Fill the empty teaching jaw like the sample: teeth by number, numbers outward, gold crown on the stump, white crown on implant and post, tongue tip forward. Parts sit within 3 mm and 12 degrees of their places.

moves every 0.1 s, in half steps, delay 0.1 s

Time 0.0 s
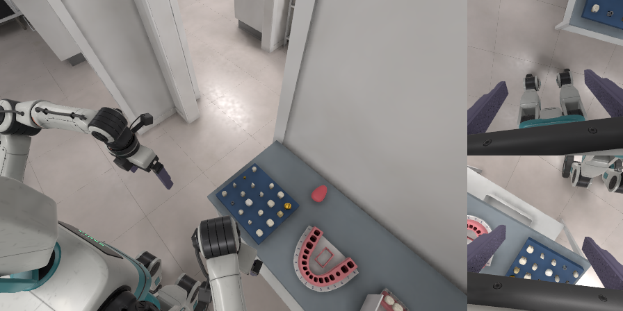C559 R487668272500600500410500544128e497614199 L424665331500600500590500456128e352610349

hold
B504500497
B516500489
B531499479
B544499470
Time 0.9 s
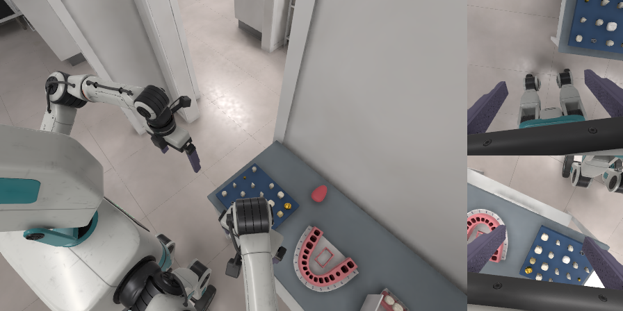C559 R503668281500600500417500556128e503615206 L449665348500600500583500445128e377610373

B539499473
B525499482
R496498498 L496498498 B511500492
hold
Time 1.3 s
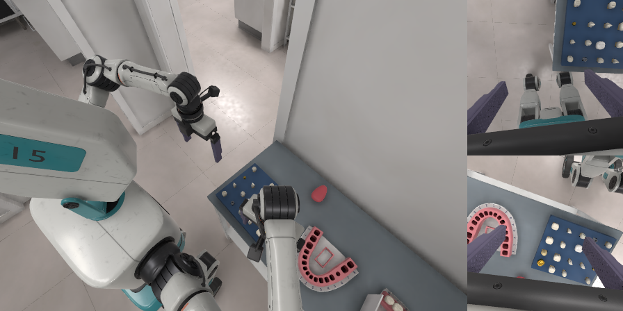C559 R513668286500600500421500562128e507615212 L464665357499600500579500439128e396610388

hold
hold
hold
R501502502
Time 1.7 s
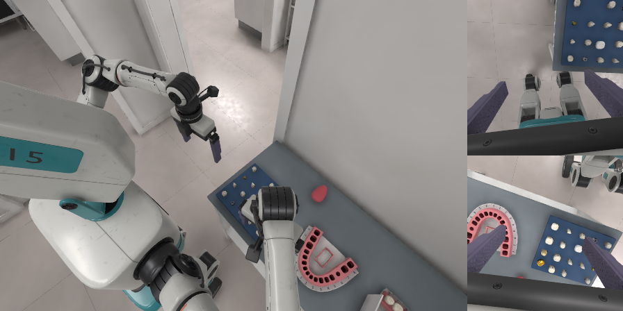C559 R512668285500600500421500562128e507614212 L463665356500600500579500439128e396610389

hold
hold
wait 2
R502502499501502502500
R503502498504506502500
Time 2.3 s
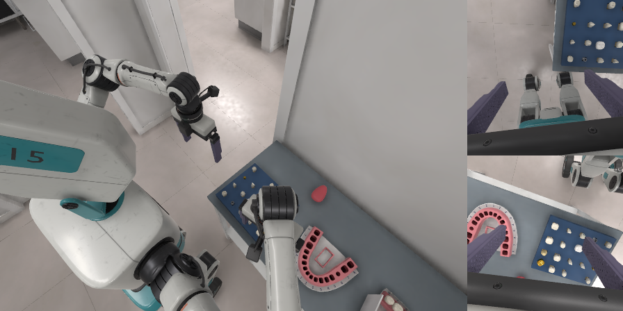C559 R512668286500600500421500562128e507614212 L463665356500600500579500439128e396610389

R503504498505508504500
R505508497506510506500
R506512499507514508500
R507514500509518508500
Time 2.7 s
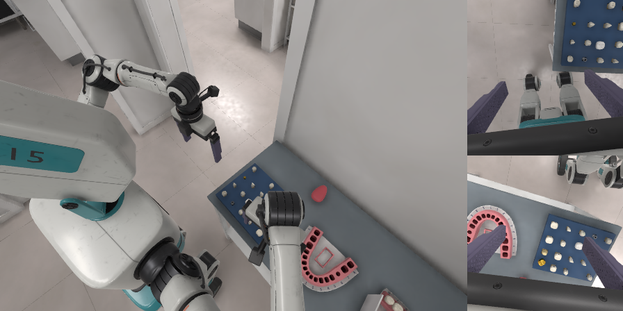C559 R513669285497600504425496566128e509619210 L463665356500600500579500439128e396610389

R506518503510520510500
R502522508510518513500
R501524513509518516500e517552497
R499526522509516516500e524560505
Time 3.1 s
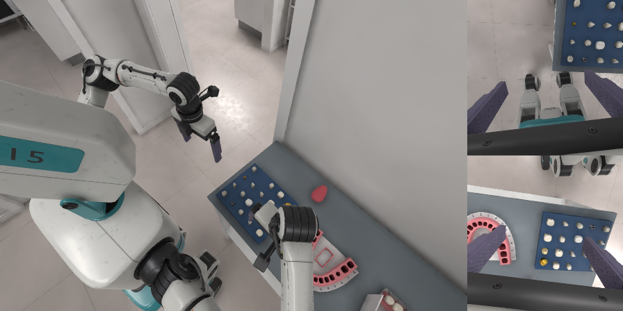C559 R514673286490599512436484575128e511630207 L463665356500600500579500439128e396610389

R495526528509514516500e531568517
R490526534506512515500e534564527
R485524541504510514500e537556536
R481522548501506513500e538554550
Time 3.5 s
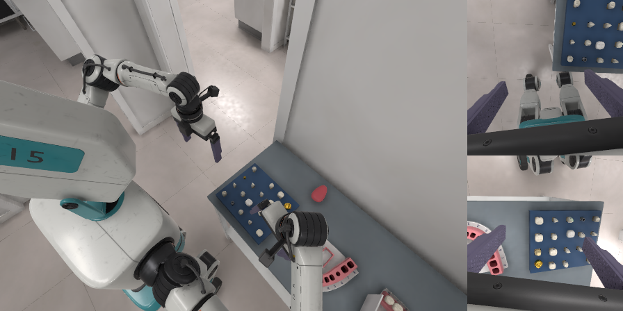C559 R513679292479596520447472580128e517644210 L463665356500600500579500439128e396610389

R476520551498502513500e539544559 Le500500500
R476518553495500507500e540530565
R472510555494500501500e539518575
R471508554492500498500e533506573
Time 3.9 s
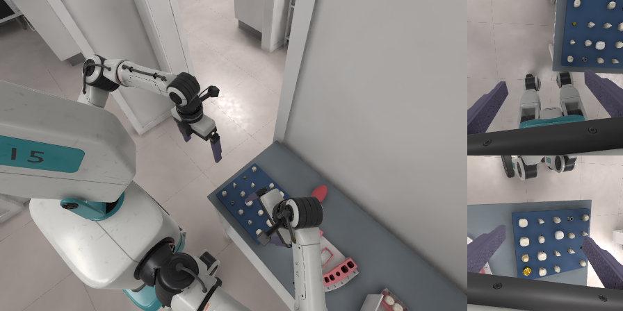C559 R508683303472594520452469582128e526653223 L463665356500600500579500439128e396610389

R473506548493498495500e527494570
R477502544491498492500e522484570 Le498500501
R481502539490498487500e519478568
R482500533489498485500e513470562 Le500496500
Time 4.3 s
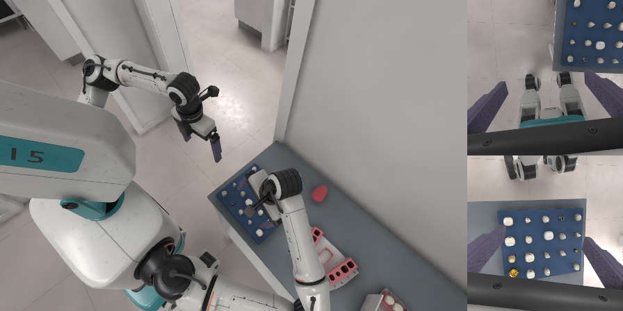C559 R502684314476596512450477584128e532653240 L463665356500600500579500439128e396610389

R487498529491500484500e507464556
R492498523493502483500e502462547
R495496519493502483500e501466541
R497496515494502485500e499470538
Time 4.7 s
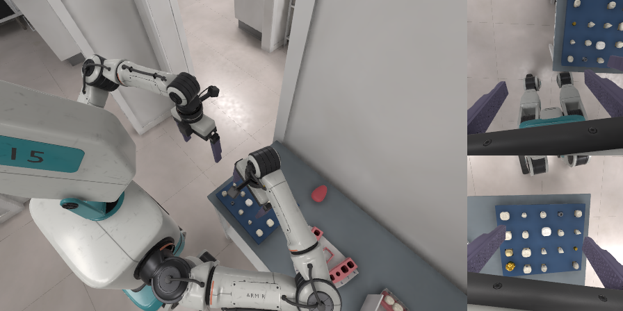C559 R500684320488599504448490585128e534645253 L463665357500600500579500439128e396610389

R500496512496502486500e497474527
R502498508498502489500e497480518
R500498504498500492500e498486513
Re498490508
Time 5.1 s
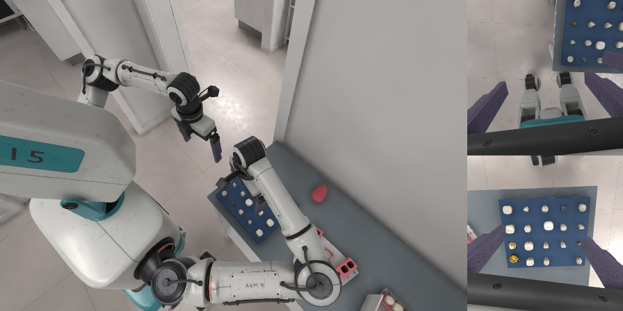C559 R499684323498600501449499586128e534639259 L463665356500600500579500439128e396609389

R501500502
hold
R500500500
hold
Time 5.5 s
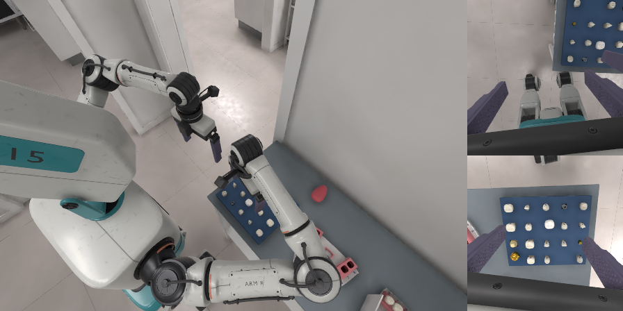C559 R500683324500600500449500586128e534638260 L463665356500600500579500439128e396609389

hold
R501506497500516500482 L483500514
R502514492500534500465 L465500532
R501520490500538500500 L447500549
R501524490500536500460 L436500560
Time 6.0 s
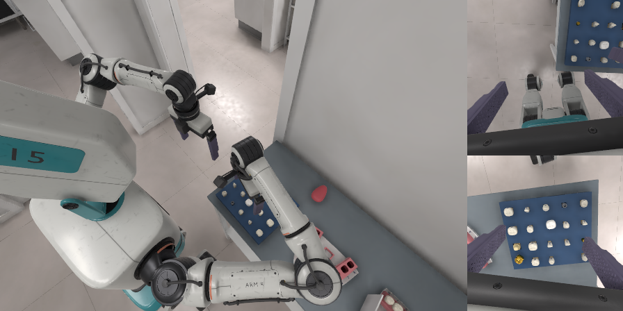C559 R500685323500600500460500592128e534639259 L459665360500600500579500439128e392610392

R503528489500536500460 L427500565
R504532486500536500460 L424500567e416514530
R504536484500536500475 L425500569
R505538481500536500479 L423500570
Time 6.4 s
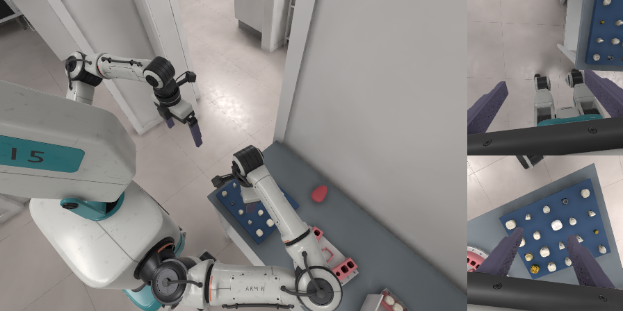C559 R500691320500600500487500599063e534641255 L444665374501600500579500439128e375614400

R505540481498534501500 L423500570
R505542481498534501483 L425500569
R506542483500536500500 L425500569e422520501
R505540481500536500496e497508474 L425500569e421508491
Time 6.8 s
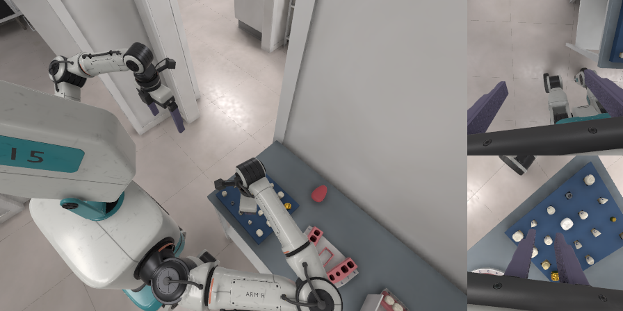C559 R501700316500600500514500599025e534645249 L427665389501600500579499439128e356620404

R503538482500536500500 L423498570e426508488
R504536484500536500500 L425498569
R504534486500536500500 L431500565
R505528488500536500500 L439502558
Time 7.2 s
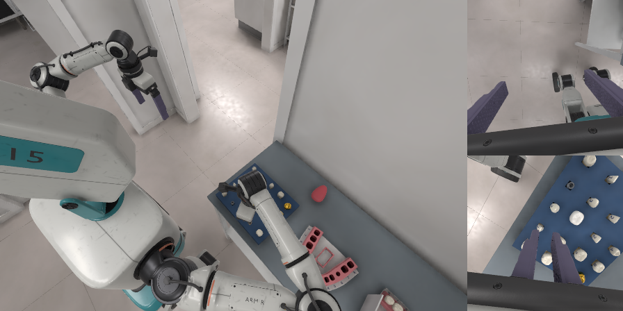C559 R502709312500600500541500591021e533647244 L410665405500600500579499438128e339623402

R505524488500534500500 L452500544
R501522490500534500500 L467500531
R502518492499536498500 L484500516
R501512495500534500500
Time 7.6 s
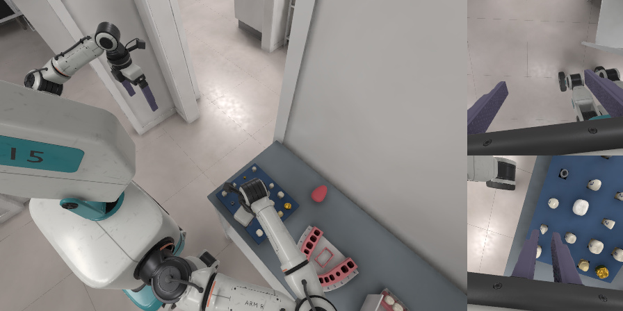C559 R503715310500600500564500576021e533649240 L399665415500600499579499439128e332628401

R501506497500520500500
hold
R500500500
hold
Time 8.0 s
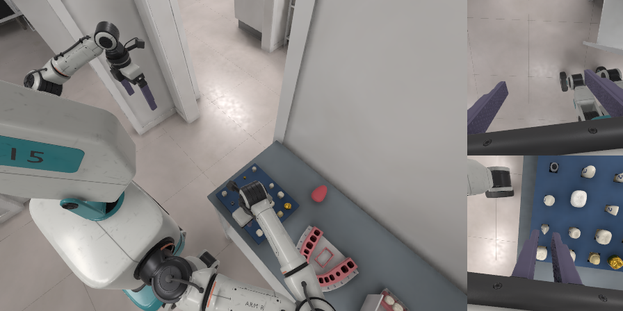C559 R503716309500600500576500565021e532650240 L399665416500600500579500439128e332628401

R500502500
R499516498
R497530499
R498532501
R500528500
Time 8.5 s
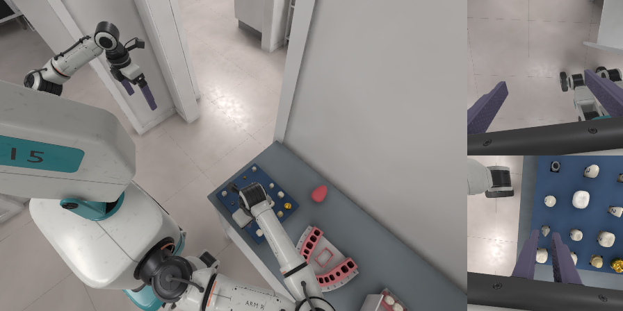C559 R503720309500600500576500565021e532651240 L399665416500600500579500439128e332628401

R500522500
R500516500
R500508500
hold
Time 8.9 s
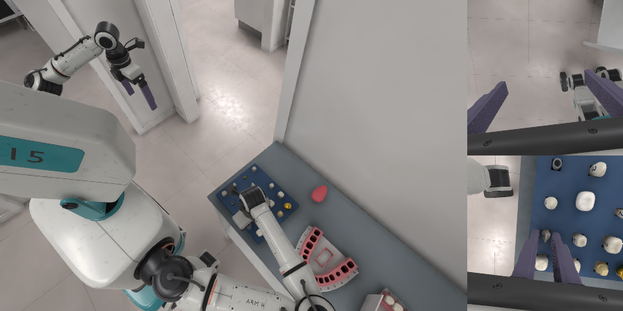C559 R503725309500600500576500565021e532653240 L399665416500600500579500439128e332628401

hold
R500500500500500500489
hold
hold
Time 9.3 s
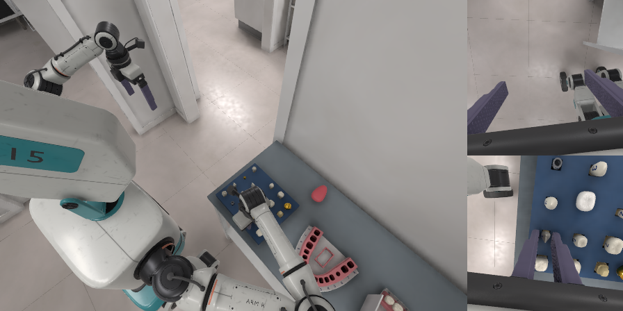C559 R503725309500600500576500565019e532653240 L399665416500600500579500439128e332628401

hold
hold
R500500500500500500496
R500500500500500500505
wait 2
R500478500
R502454499
R508436493500498500500
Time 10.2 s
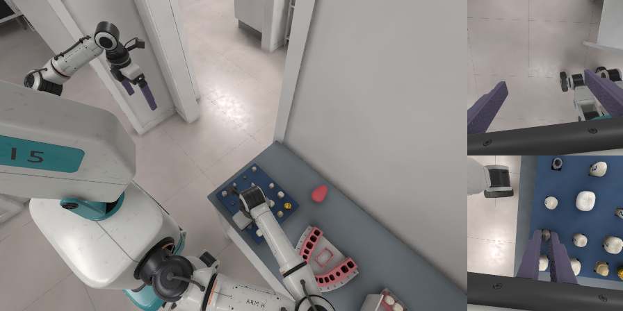C559 R503723309500600500576500565013e532653240 L399665416500600500579500439128e332628401

R516430484
R539444464500496500500
R561466446498494501500
R572486437498496501500
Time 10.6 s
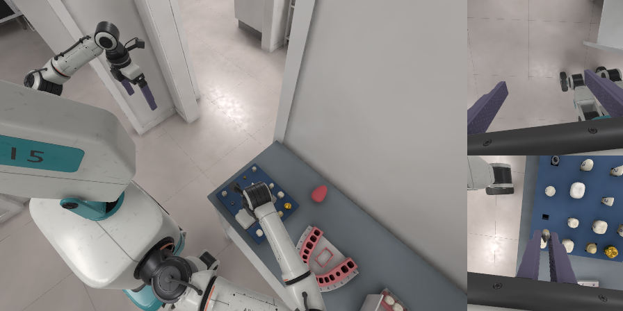C559 R508710305500600501574500567013e530649233 L399665416500600500579500439128e332628401

R573498435500496500500
R572500433499494498500
R572500433499494498500
R575502434499496498500
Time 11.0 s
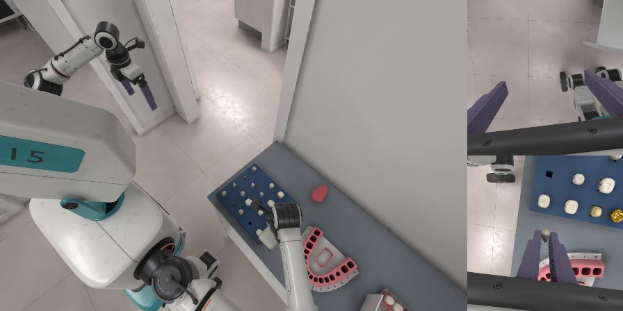C559 R523708290499600501572500570013e522650215 L399665416500600500579500439128e332628401

R575502434499496498500e469506458
R573500435499496498500e474508467
R571502436499494498500e476508475
R567506440499494498500e482504481 Le496492498
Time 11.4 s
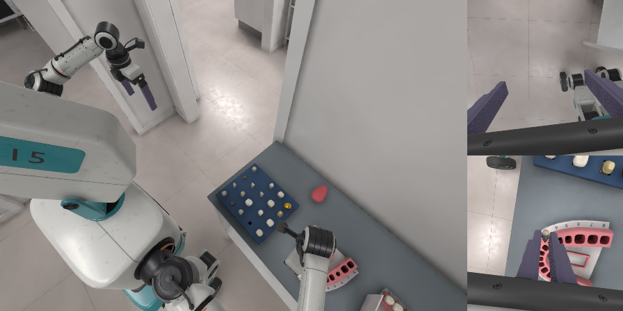C559 R540708276499600501569500572013e514651206 L399665416500600500579500439128e332629401

R558508448499496498500e488502486
R542512462499496498500
R527516475499496498500
R513510490
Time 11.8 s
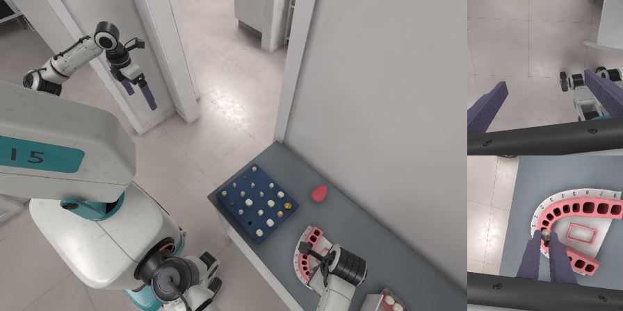C559 R552710264499600501566500575013e511652202 L399665416500600500579500439128e332628400

R503504498
hold
hold
R497516499500498500500
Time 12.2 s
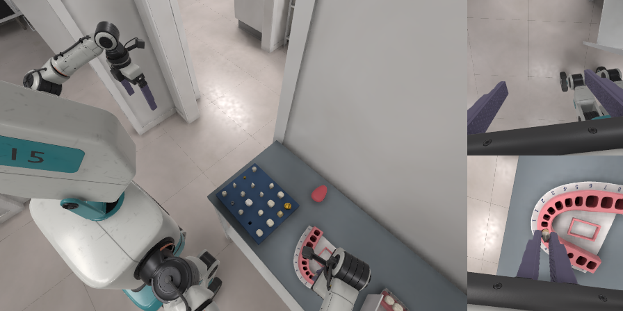C559 R554711263500600500566500575013e510652202 L399665416500600500579500439128e332628400

R496532500500496500500
R496538500
R498538501
R500534500
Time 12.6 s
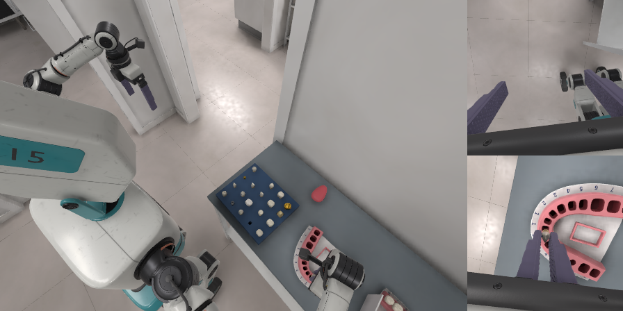C559 R553718263500600500564500577013e510652202 L399665416500600500579500439128e332628400

R500528500
R500522500
R500516500
hold
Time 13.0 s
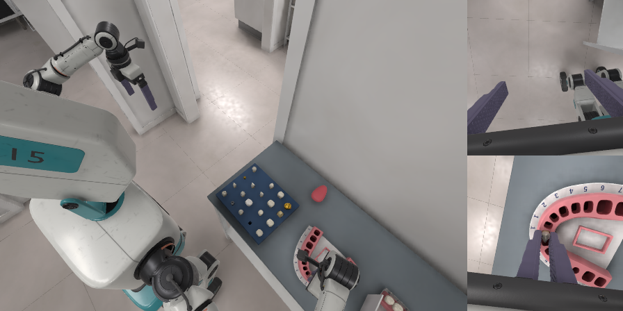C559 R553724263500600500564500576013e510652202 L399665416500600500579500439128e332628400

hold
R500502500500500500510
R500502500500500500507
hold
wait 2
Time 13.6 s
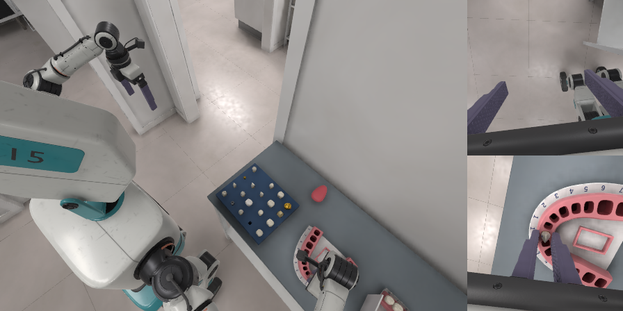C559 R553724263500600500564500576020e510651202 L399665416500600500579500439128e332628400

hold
R500496500
R500474500
R496454505
R477454532500502500500
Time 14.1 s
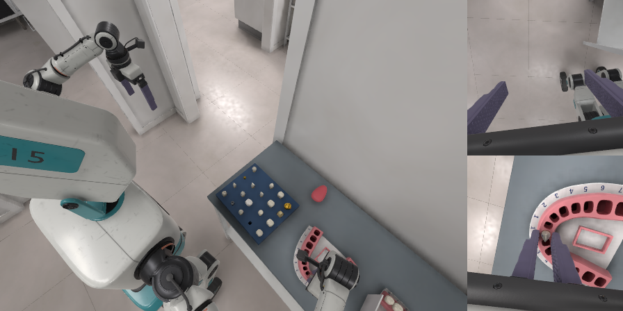C559 R553722263500600500564500576020e510651201 L399665416500600500579500439128e332628400

R455464558
R443480577498504501500
R435494584 L500500500
R432500586500504500500
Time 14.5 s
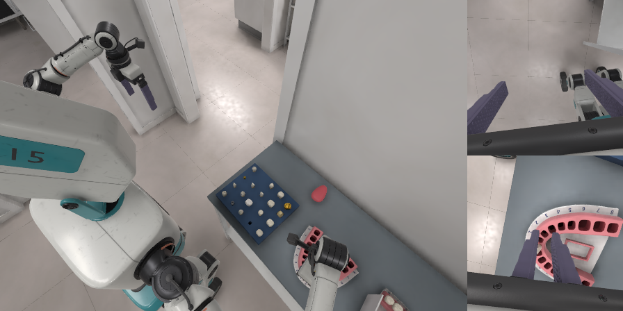C559 R545714274500600500566500575020e514651206 L399665416500600500579500439128e332628400

R432500586500504500500
R433500587501504502500
R433502587501504502500e544492576 Le500498500
R433502587501504502500e542488584
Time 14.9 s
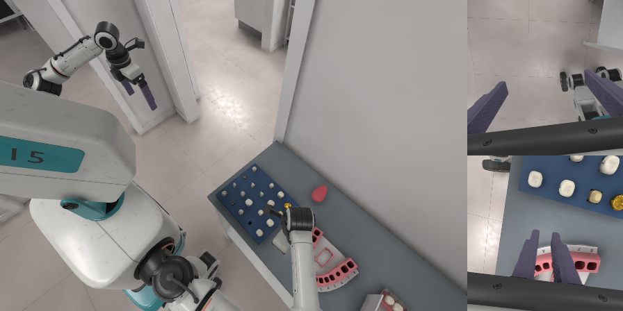C559 R530714293500600499568500573020e524651219 L399665416500600500579500439128e332628400

R435500586503504501500e536488590
R432502586501504502500
R432500586500504500500
R433500587500504500500
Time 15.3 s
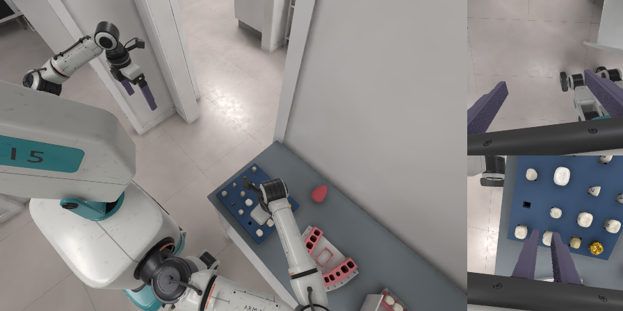C559 R515714312500600499570500571020e532649240 L399665416500600500579500439128e332627400

R433500587503504501500
R434500585503504501500
R435502584501504502500
R438504580501504502500e482494601
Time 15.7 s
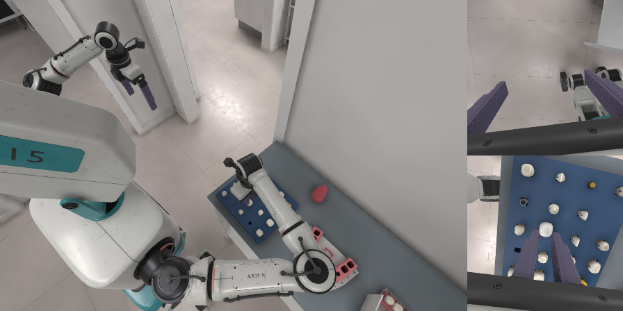C559 R500714331501600499573500569020e534648265 L399665416500600500579500439128e332627400

R444504572503504501500
R458508555503504501500
R472512535503504501500
R487508517
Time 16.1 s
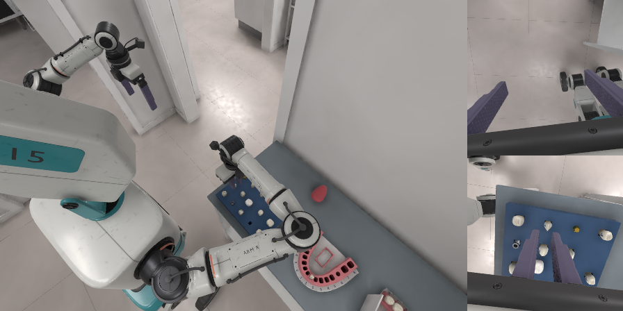C559 R488716347500600499575501566020e530648285 L399665416500600500579500439128e332628400

R497502506
R501500502500500500500
R500500500
R500504500
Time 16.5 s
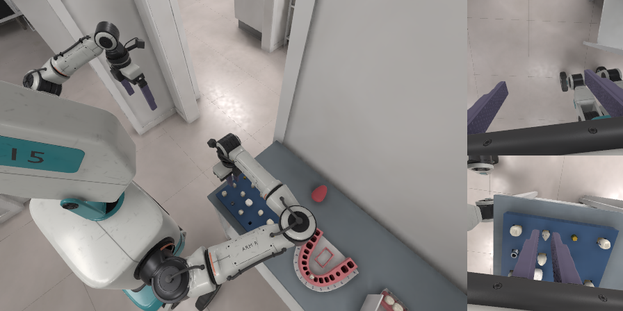C559 R486717349500600500576500565020e529648288 L399665416500600500579500439128e332628400

R503516501
R504528500
R503530501
R501526502
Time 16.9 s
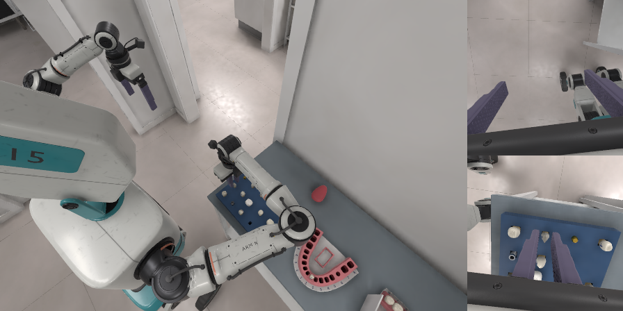C559 R487720349500600499576500565020e529650288 L399665416500600500579500439128e332628400

R500520500
R500516500
hold
R500502500
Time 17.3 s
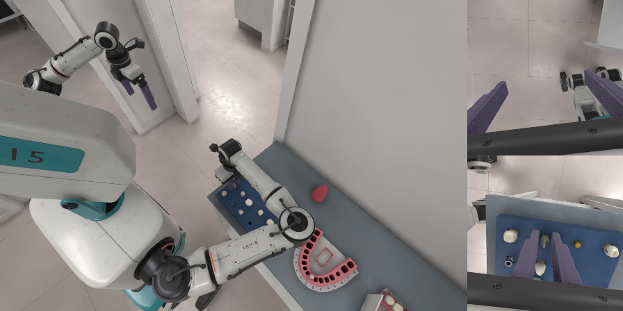C559 R487725349500600499576500565020e529652288 L399665416500600500579500439128e332628400

R500500500500502500489
hold
hold
hold
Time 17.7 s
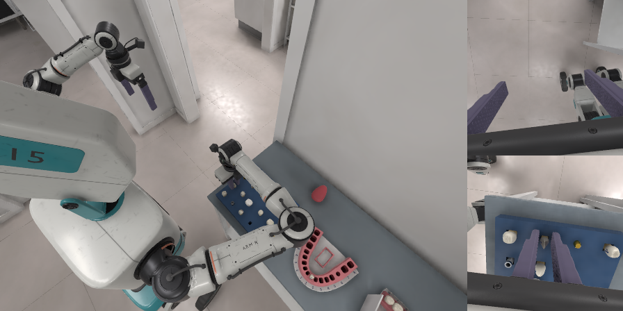C559 R487725350500600500576500565019e529652288 L399665416500600500579500439128e332628400

hold
hold
R500476500
R502448496
R510430485
